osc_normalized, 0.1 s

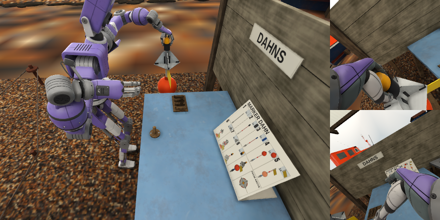R 262 -402 1290, 27 84 -47, 95 -31 0, 96, tips 15 -12 123, 21 106 124, 4 106 125, -13 107 122. L 460 357 1119, -1 0 -100, -99 -15 1, 43, tips 15 -17 124, 23 -75 126, 6 -74 125, -10 -42 57. Base. Camera 408 -927 1658, 1 71 -71, 100 -3 -2

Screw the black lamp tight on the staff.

[0.000, 0.000, 0.000, 0.000, 0.000, 0.000, -1.00, 0.000, 0.000, 0.000, 0.000, 0.000, 0.000, 0.000, 0.000, 0.000, 0.000, 0.000, 0.000, 0.003, -0.002, -0.006, 0.006, 0.003, -0.300, 0.42, 0.000, 0.000, 0.000, 0.000, 0.000, 0.000, 0.000, 0.000, 0.000, 0.000, 0.000, 0.000, 0.000, 0.000, 0.000]
